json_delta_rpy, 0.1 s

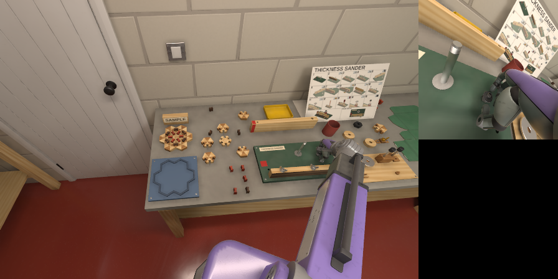R 694 -144 29, -1 1 -100, 100 3 -1, 16, tips 17 23 104, 17 72 105, 6 36 87, -9 32 79, -18 32 71. Base. Camera 26 195 831, 57 20 -80, 33 -94 0

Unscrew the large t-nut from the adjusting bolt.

{"arm": {"position": {"x": -1.1, "y": 0.8, "z": -0.5}, "rotation": {"roll": 0.0, "pitch": 0.3, "yaw": -9.5}}}
